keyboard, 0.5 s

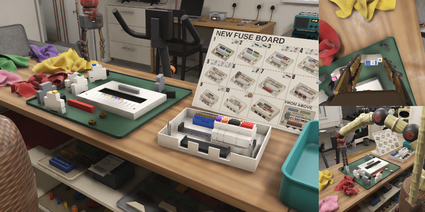R -290 363 1338, 0 100 -1, 82 0 57, 60. Base. Camera 480, 0 42 91, 100 0 0

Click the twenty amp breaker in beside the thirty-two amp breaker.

> f6 s2
